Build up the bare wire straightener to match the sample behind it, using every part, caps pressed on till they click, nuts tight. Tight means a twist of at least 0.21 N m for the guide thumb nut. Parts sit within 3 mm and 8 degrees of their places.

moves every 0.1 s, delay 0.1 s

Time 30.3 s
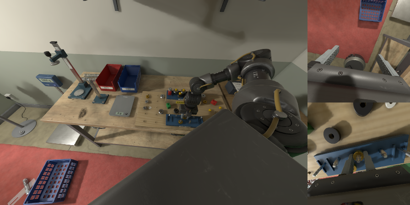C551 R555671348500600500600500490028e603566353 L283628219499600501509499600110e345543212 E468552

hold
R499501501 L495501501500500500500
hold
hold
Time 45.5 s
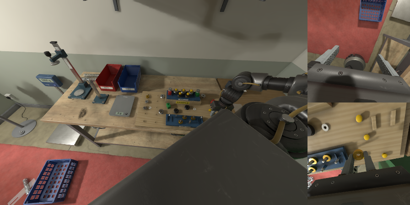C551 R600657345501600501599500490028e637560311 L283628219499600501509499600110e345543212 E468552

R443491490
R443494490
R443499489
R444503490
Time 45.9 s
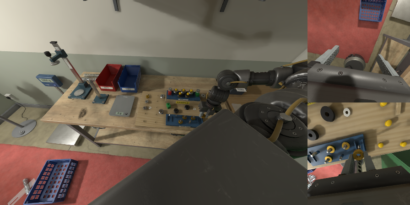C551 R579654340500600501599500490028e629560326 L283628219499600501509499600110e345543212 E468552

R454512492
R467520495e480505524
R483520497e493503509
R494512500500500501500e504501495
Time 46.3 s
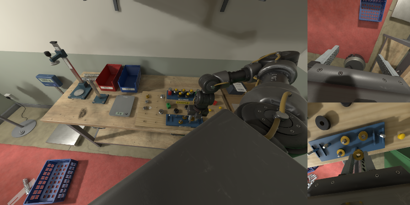C551 R562660337500600500599500490028e613563345 L283628219499600501509499600110e345543212 E468552

R499506500e511499490
hold
hold
hold
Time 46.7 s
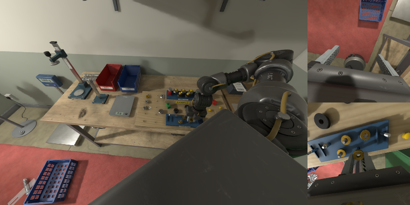C551 R562660337499600500599501490028e612563346 L283628219499600501509499600110e345543212 E468552

hold
hold
R501501502
hold
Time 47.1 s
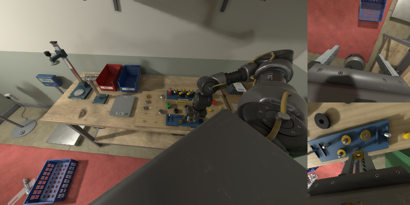C551 R562660337500600500599500490028e613563346 L283628219499600501509499600110e345543212 E468552

hold
hold
hold
R500503501
R500505501
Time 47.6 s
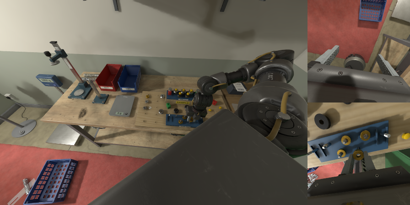C551 R562660337500600500599500490028e613563346 L283628219499600501509499600110e345543212 E468552

R500507501
R500507502
R500508502
R500508501
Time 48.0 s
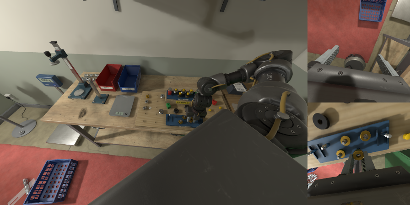C551 R562662337500600500599500490028e612563346 L283628219499600501509499600110e345543212 E468552

R500508501
R499507501
R500508501
R500508501
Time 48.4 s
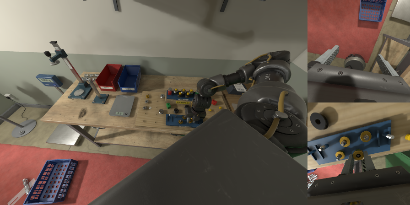C551 R562665337499600500599501490028e612564346 L283628219499600501509499600110e345543212 E468552

R500508501
R500508501
R500508501
R500508501
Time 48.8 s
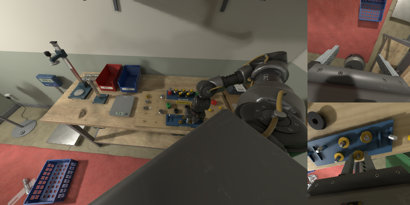C551 R562667337499600500600501490028e611565347 L283628219499600501509499600110e345543212 E468552

R500508501
R500508501
R500508501
R500507501
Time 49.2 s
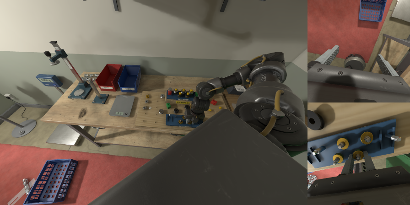C551 R562669337500600500599500490028e610566347 L283628219499600501509499600110e345543212 E468552

R500505501500500500513
hold
R499501501
hold
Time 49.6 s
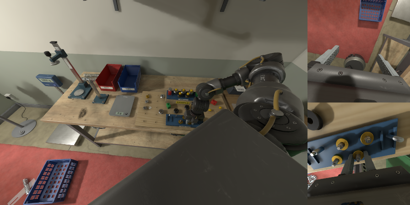C551 R562671337499600500599501490035e610567347 L283628219499600501509499600110e345543212 E468552

hold
hold
hold
hold
R499489502
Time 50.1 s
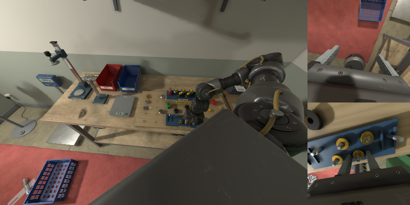C551 R562670337499600500599501490041e610567348 L283628219499600501509499600110e345543212 E468552

R498476503
R491463509
R482460516500500500503
R470472527
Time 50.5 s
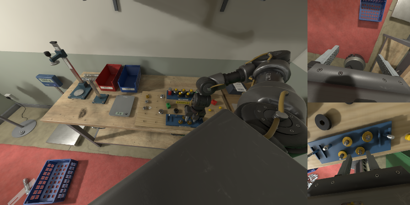C551 R560660339499600501599501490041e611564347 L283628219499600501509499600110e345543212 E468552

R460488536
R454502542e463493527
R454507543
R455508542
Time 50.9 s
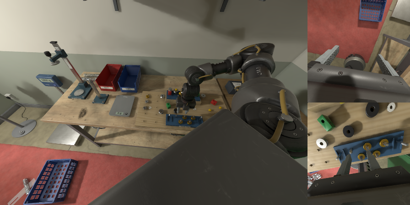C551 R545655351499600500599501490044e600561356 L283628219499600501509499600110e345543212 E468552

R455507540
R455507540
R454508541
R454509542
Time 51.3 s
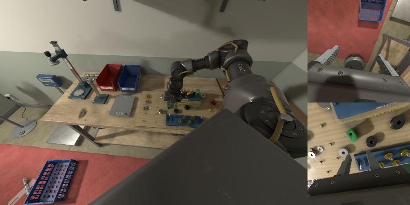C551 R526657369499600500599501490044e576562367 L283628219499600501509499600110e345543212 E468552

R454508542e461498510
R453508543e460496508
R454508542
R454508542
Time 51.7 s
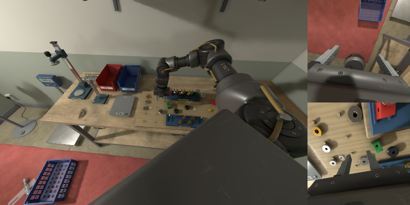C551 R511660382499600500599501490044e561563369 L283628219499600501509499600110e345543212 E468552

R454508542
R454510543
R456513543
R464516537
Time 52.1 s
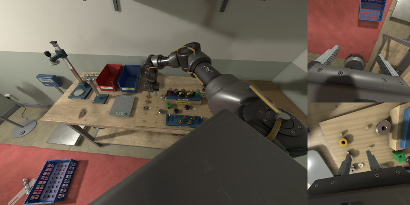C551 R491662399499600500599501490044e531568368 L283628219499600501509499600110e345543212 E468552

R474519527
R487516516
hold
R501505510
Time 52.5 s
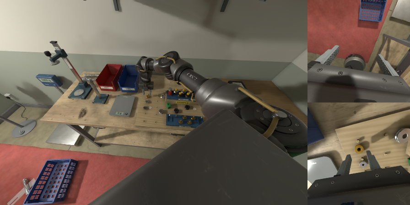C551 R485666404499600500600501491044e518573364 L283628219499600501509499600110e346543212 E468552

hold
hold
hold
hold
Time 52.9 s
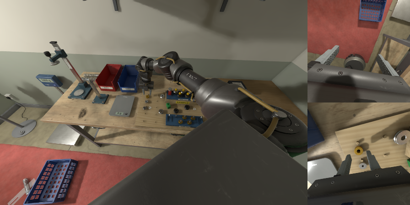C551 R485666405499600501600501490044e517574363 L283628219499600501509499600110e345543212 E468552

hold
R498505505
hold
hold
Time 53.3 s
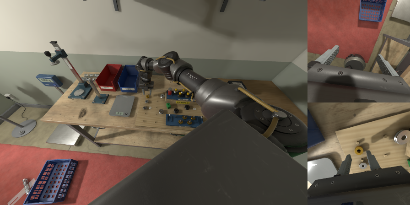C551 R484666405499600501600501490044e517574364 L283628219499600501509499600110e345543212 E468552

R498506505
hold
hold
R498514506
R498522507
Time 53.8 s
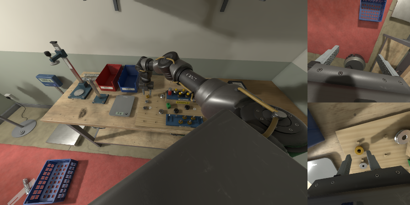C551 R484666405499600501600501490044e517574363 L283628219499600501509499600110e345543212 E468552

R499526507499501499500
R500522510
R500519510e517494507
R500516510
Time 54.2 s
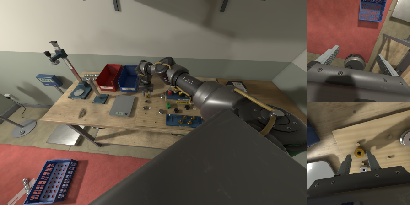C551 R484673405499600501600501490044e513579361 L283628219499600501509499600110e345543212 E468552

hold
R500508510
hold
R499506509500501499474
